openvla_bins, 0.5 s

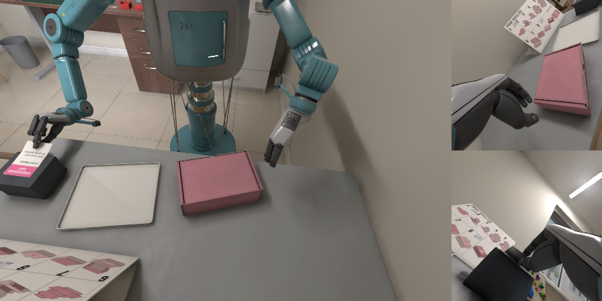R -569 -16 630, -12 92 -38, 1 -38 -93, 0, tips 16 41 124, 17 52 125, 6 45 63. L 132 12 571, -5 64 77, 52 -64 56, 26, tips 15 -26 125, 21 -67 125, 4 -67 126. Base. Camera 1333, 5 -63 -77

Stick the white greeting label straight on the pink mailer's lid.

149 92 96 112 125 126 1 128 128 128 128 128 128 128 128 128 128 128 128 128 128 128 68 128 128 128 128 128 128 128 128 128 128 128 128
